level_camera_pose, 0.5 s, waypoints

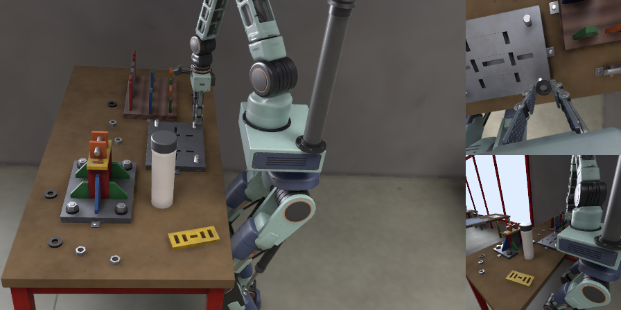R -26 1022 1732, 0 100 1, -17 -1 98, 36. Base. Camera 1839, 6 56 82, 99 -10 0
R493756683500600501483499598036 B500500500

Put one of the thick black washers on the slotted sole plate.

R491757681499600501483499598028
